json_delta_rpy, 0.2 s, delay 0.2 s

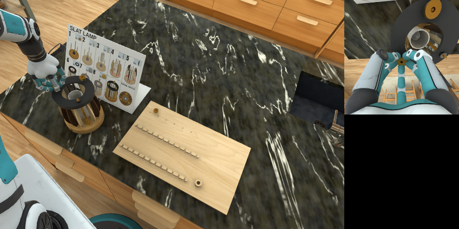R 372 489 237, 0 -1 -100, -69 -73 0, 19, tips 0 -18 146, 17 -6 146, 11 14 146, -10 13 146, -17 -7 147. Base. Camera 205 -214 954, 45 32 -83, 66 -75 7

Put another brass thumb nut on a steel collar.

{"arm": {"position": {"x": -0.1, "y": -0.1, "z": -1.9}, "rotation": {"roll": -0.1, "pitch": 0.1, "yaw": -6.5}, "grip": 0.03}}
